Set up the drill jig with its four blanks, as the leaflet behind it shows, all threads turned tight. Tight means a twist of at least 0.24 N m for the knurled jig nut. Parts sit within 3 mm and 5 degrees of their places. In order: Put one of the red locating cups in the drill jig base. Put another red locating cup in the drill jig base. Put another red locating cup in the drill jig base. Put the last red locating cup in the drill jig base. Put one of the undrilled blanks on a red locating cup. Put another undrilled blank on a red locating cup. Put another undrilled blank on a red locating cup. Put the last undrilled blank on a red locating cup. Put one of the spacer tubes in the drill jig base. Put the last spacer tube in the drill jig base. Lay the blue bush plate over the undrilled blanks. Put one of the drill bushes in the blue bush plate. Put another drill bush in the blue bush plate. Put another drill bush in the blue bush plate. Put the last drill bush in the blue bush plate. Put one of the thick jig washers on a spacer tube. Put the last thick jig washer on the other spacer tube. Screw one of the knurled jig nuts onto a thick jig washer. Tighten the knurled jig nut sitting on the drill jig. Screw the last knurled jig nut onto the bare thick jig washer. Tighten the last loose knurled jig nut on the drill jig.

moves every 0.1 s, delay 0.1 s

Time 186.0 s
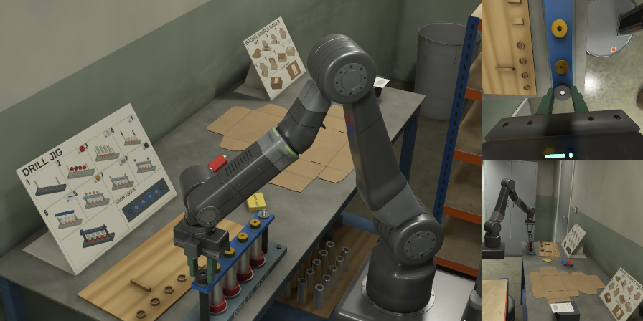C531 R485746536500600500583500444033e551622536

R502500500500560500500
R502500500500560500500
R502500500500560500500
R502500500500561500500
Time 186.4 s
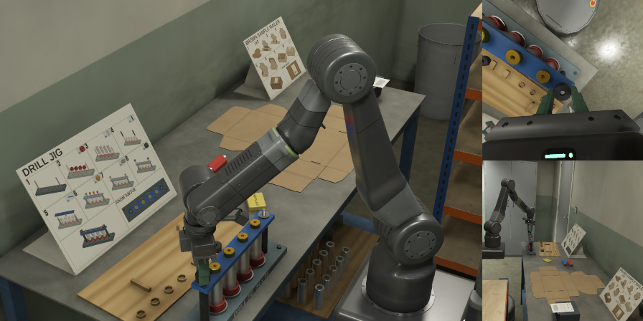C531 R485746536500600500509500400033e551622536

R502500500500561500500
R502500500500560500500
R502500500500560500500
R502500500500560500500
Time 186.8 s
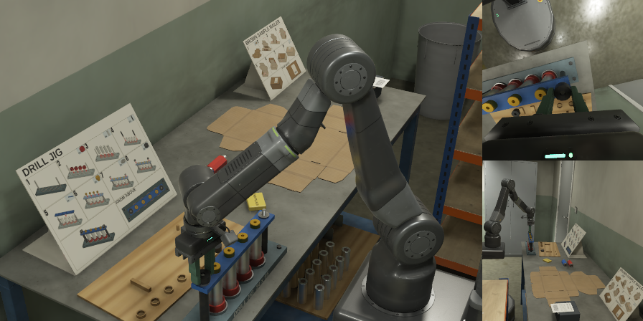C531 R485746536500600500429500430033e551622536

R502500500500560500500
R501500500500561500500
R501500500500561500500
R501500499500560500500
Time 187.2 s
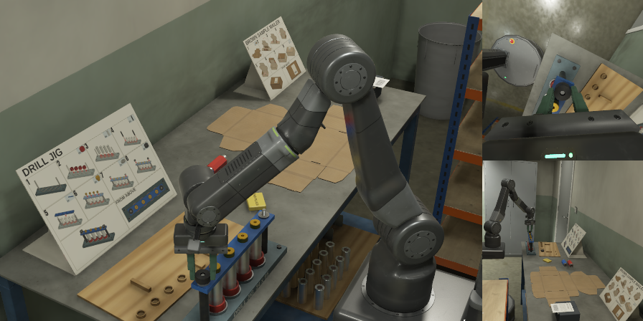C531 R486746536500600500401500511033e551622536

R501500499500560500500
R501500500500556500500
R501500500500536500500
hold
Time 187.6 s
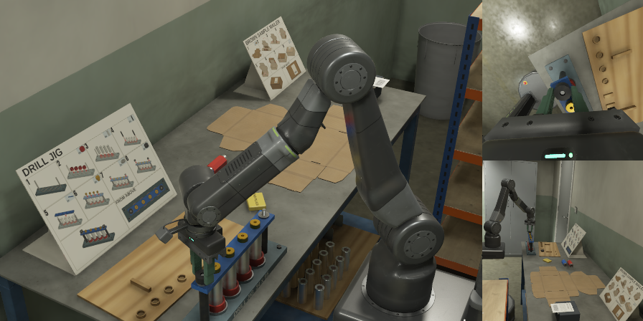C531 R486746536500600500444500583033e551622536

R501500500500502500500
hold
R501500500500500500510
R501500500500500500507
hold
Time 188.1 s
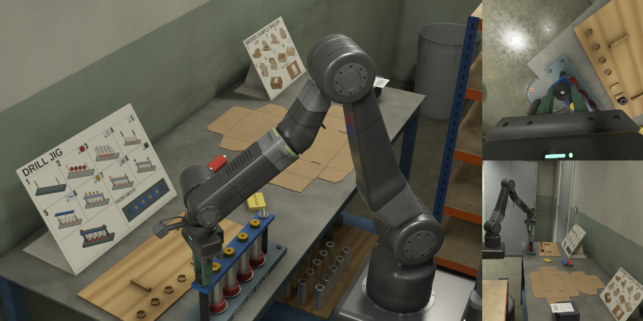C531 R486746536500600500454500589033e551622536

hold
R501499500500496500500
R501498500500476500500
R501498501500453500500
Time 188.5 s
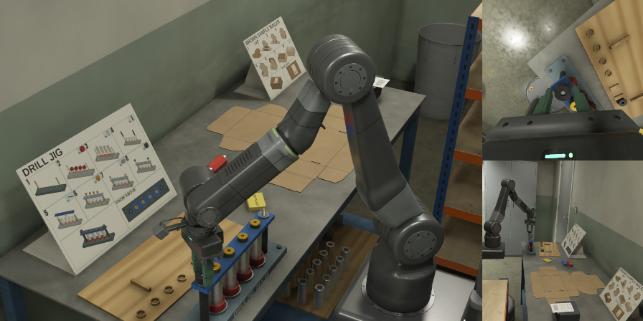C531 R486746536500600500449500586040e551622536

R501498501500442500500
R501499501500440500500
R501499500500440500500
R501500500499440500500
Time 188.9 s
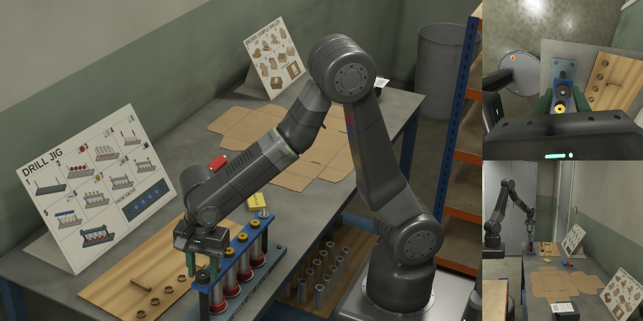C531 R486746536500600500402500519040e552622536

R501500500499440500500
R500500501500440500500
R501499501500440500500
R501499501500439500500
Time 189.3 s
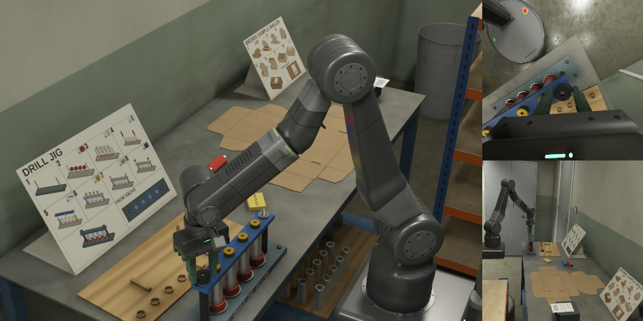C531 R485746536500600500423500436040e551622536

R501499501500439500500
R501500500500440500500
R501500500500440500500
R501499500500440500500
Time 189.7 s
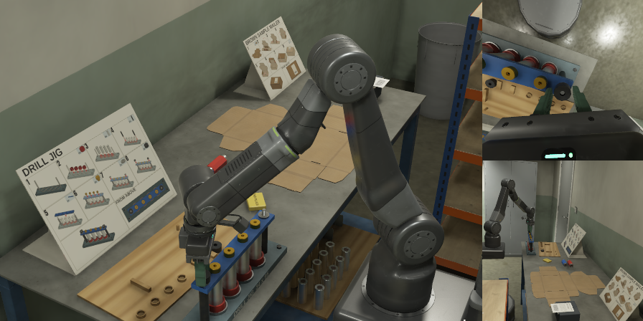C531 R486746536500600500501500400040e551622536

R501499501500440500500
R501499501500440500500
R501500501500440500500
R501499500500440500500
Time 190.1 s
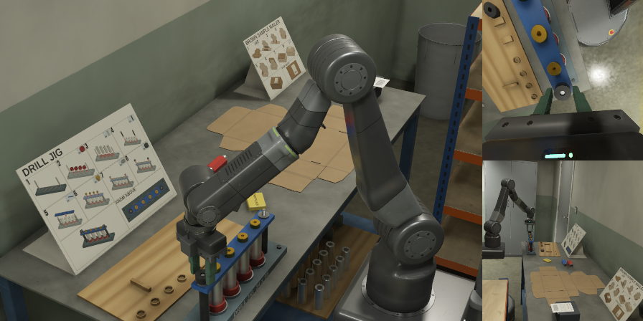C531 R486746536500600500578500437040e551622536

R501499500500440500500
R501499500500440500500
R501500501499440500500
R501500501499439500500
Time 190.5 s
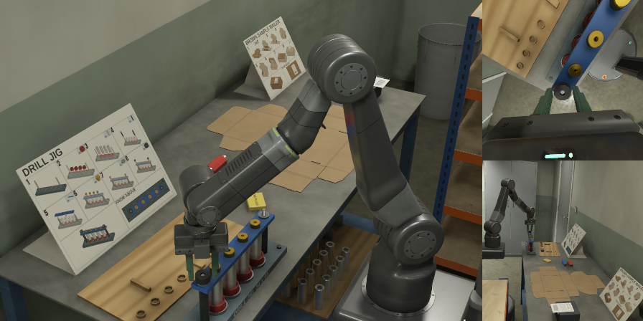C531 R486746536500600500598500520040e551622536

R501499501500439501500
R501499500500440501500
R501499500500440500500
R501500500500444500486
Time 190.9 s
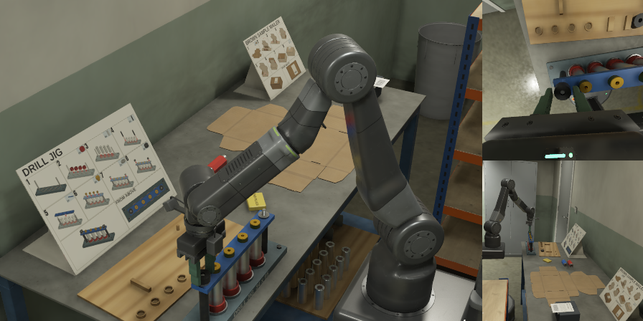C531 R486746536500600500546500589040e552622536

R501500500500464500500
hold
hold
R501499500500504500500
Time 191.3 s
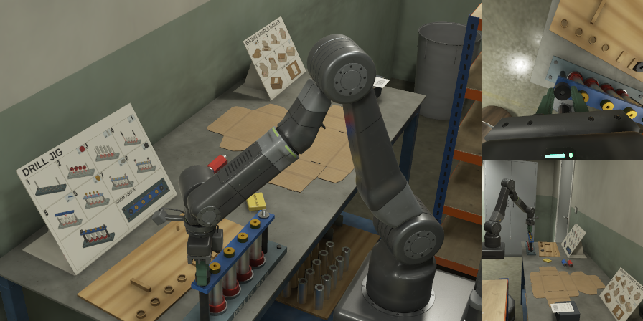C531 R486746536500600500505500600033e551622536

R501499500500525500500
R501499500500547500504
R501499500500558500500
R501499500500560500500
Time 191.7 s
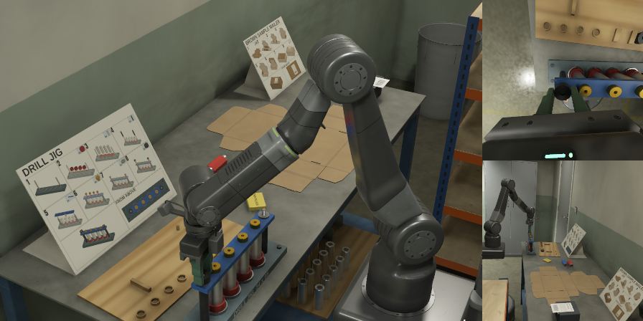C531 R486746536500600500548500588033e551622536

R501499500500560500500
R501499500500560500500
R501499501500560500500
R501499501500561500500
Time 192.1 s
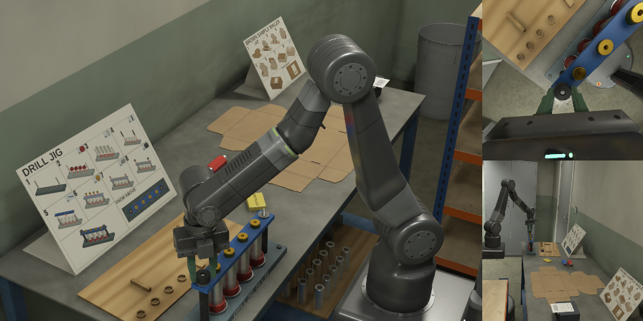C531 R486746536500600500598500518033e551622536

R501499501500561500500
R501499501500560500500
R501499500500560500500
R502499500500560500500
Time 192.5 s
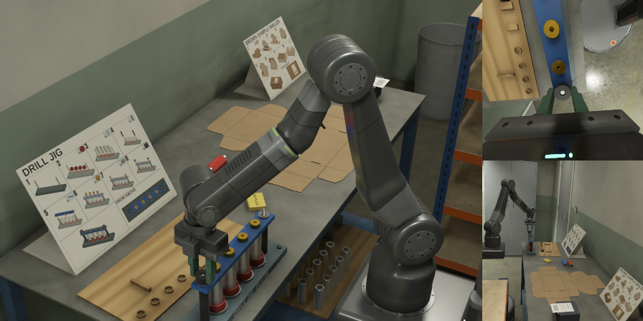C531 R485746536500600500576500435033e551622536

R502499500500560500500
R502499500500560500500
R502499500500561500500
R502499500500561500500
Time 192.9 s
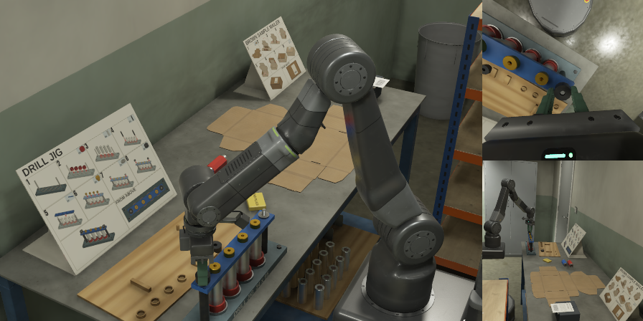C531 R485746536500600500498500400033e551622536

R502499500500560500500
R502499500500560499500
R502499500500560499500
R502499500500560500500
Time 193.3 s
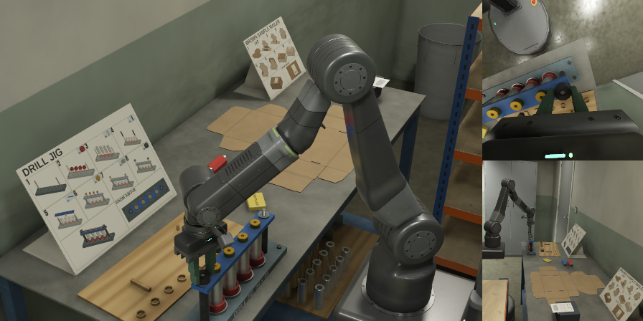C531 R485746536500600500421500438033e551622536

R502499500500560500500
R501499500500561500500
R501499499500561500500
R501499499500560500500
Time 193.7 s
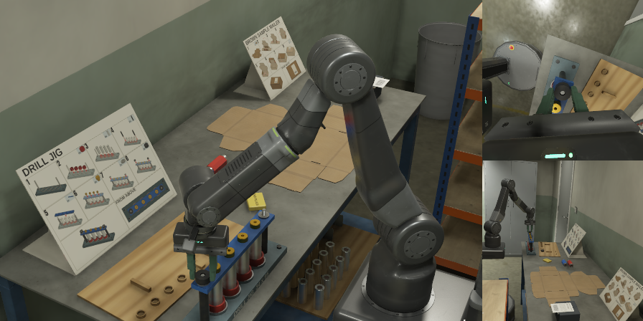C531 R486746536500600500403500522033e551622536

R501499499500560500500
R501499500500556500500
R501499500500536500500
hold
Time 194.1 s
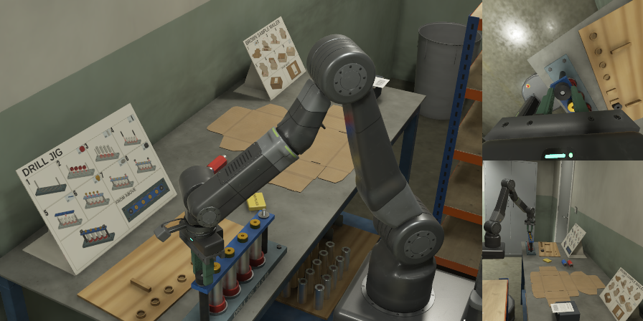C531 R486746536500600500450500586033e551622536

hold
R501499500500500500500
R501499500500500500510
R501499500500500500507
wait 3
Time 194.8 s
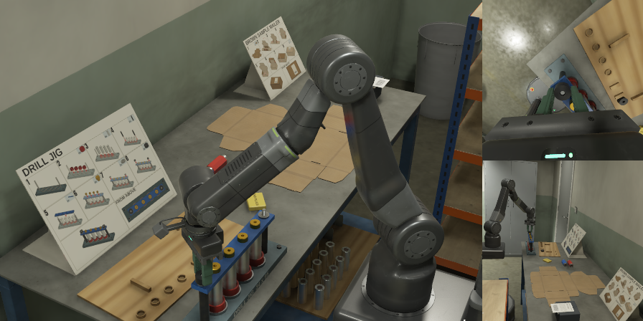C531 R486746536500600500454500589038e551622536

hold
R501499500500496500500
R501499500500476500500
R501498501500454500500
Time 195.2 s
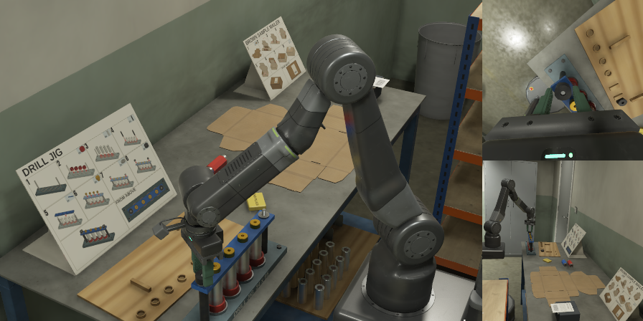C531 R486746536500600500449500586040e551622536

R501498501500443500500
R501499501499441500500
R501500500499441500500
R501500500500441500500
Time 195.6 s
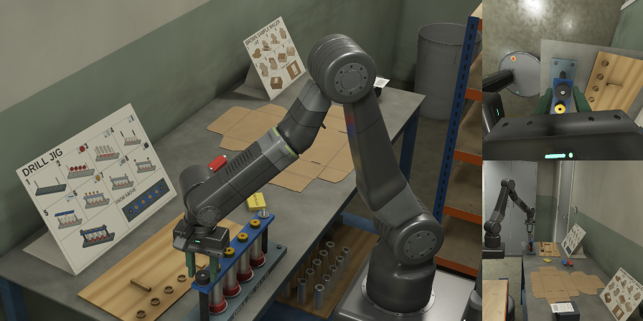C531 R486746536500600500402500521040e551622536

R501499500500441500500
R501499501500441500500
R501499501500441500500
R501500501500440500500
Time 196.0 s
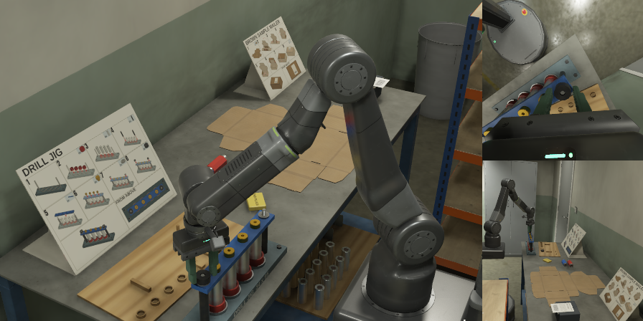C531 R486746536500600500421500439040e551622536

R501500500500440500500
R501500500500445500486
R501499500500465500500
R501499501
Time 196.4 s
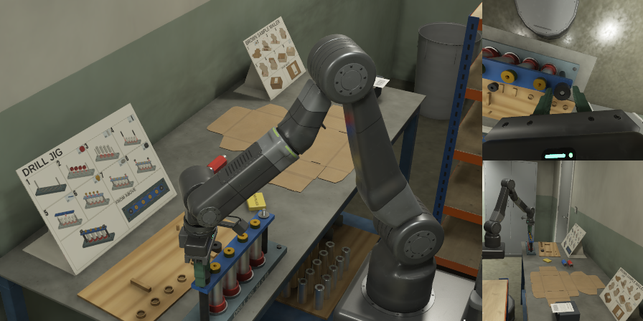C531 R486746536500600500490500400040e551622536

R501499501500498500500
hold
hold
R501499500500504500500
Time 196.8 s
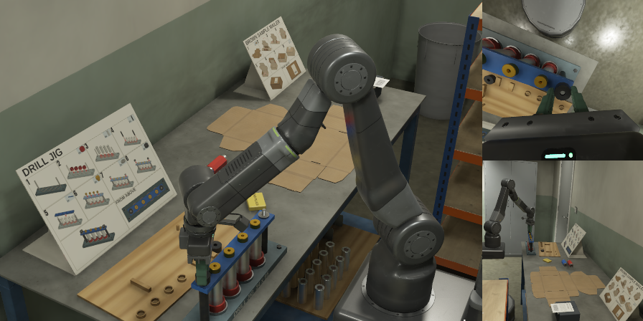C531 R486746536500600500495500400033e551622536

R501499500500521500500
R501499500500540500504
R501499500500550500500
R501499500500552500500
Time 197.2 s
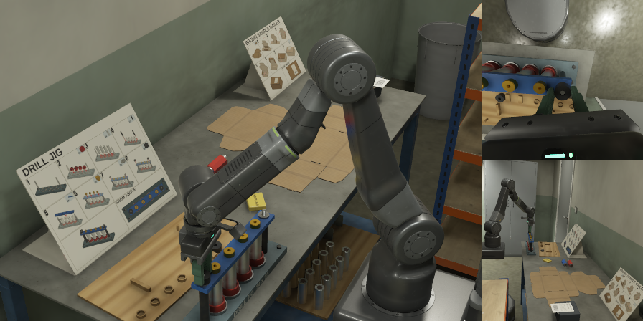C531 R486746536500600500457500410033e551622536

R501499500500552500500
R501499500500552500500
R501499500500553500500
R501499500500553500500
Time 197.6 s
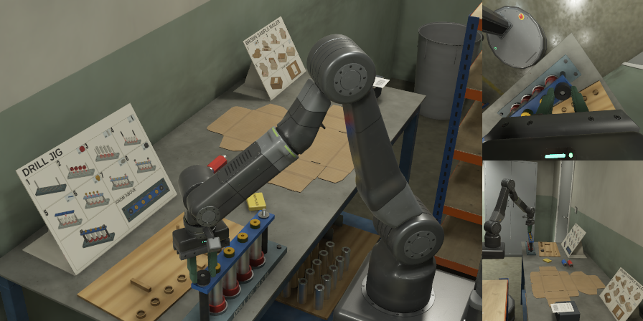C531 R486746536500600500406500465033e551622536

R501500500500552500500
R501500500500552500500
R501500500500552500500
R501500500500549500500
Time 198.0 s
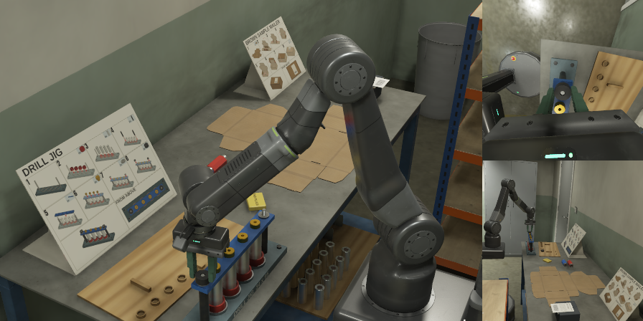C531 R485746536500600500408500540033e551622536

R501499500500531500500
hold
R502499501500503500500
hold
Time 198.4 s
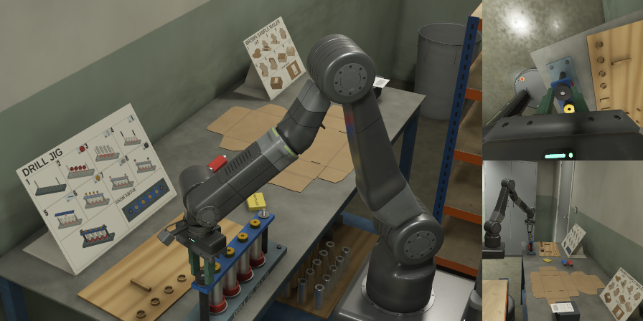C531 R485746536500600500428500570034e551622536

hold
R502499501500501500510
R502499501500501500507
hold
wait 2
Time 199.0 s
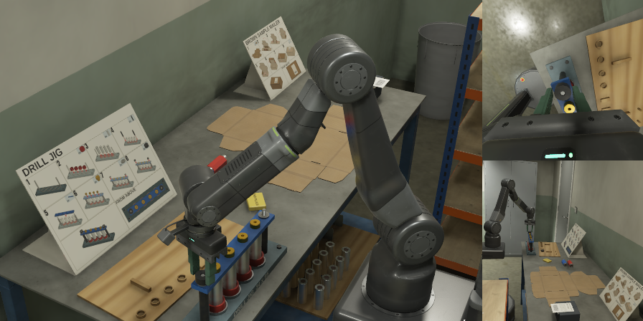C531 R486746536500600500429500570044e552622536

hold
R501500500
hold
hold
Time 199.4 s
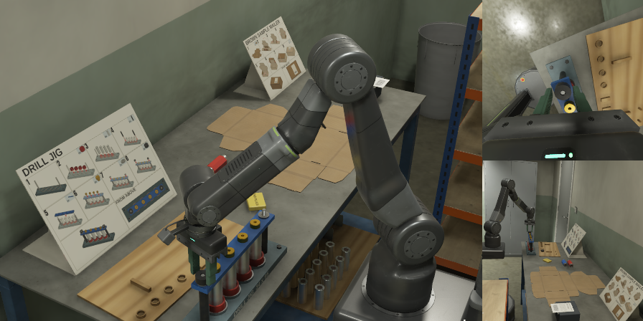C531 R486746536500600500429500571041e552622536

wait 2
R501490502
R501481505500497500500
R502480517500487500500
R503486530500474500508
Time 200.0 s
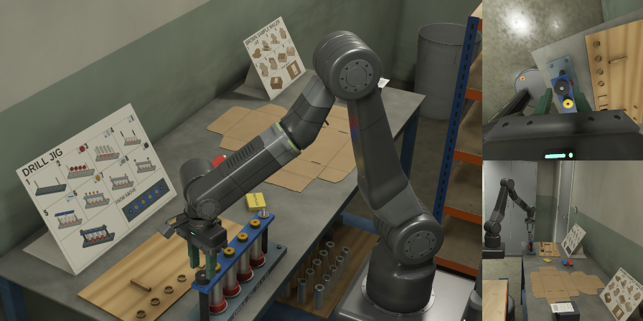C531 R486741537500600500426500568041e554621537

R503496539500462500500
R503503540500454500500
R503507538500450500500
R503509535501450500500
